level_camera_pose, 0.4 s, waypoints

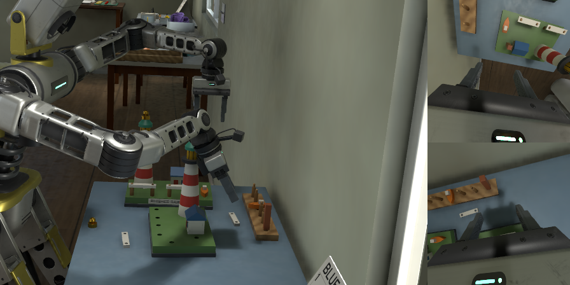R 83 591 1602, 49 87 5, 9 0 -100, 72. L 17 482 1948, 0 100 0, -100 0 -5, 68. Base. Camera 728, 2 28 96, 100 -6 0
R521648651549587505509500400072 L504620737500600500400500495068 B500500500

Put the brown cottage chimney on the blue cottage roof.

R546653660570571506508500400072
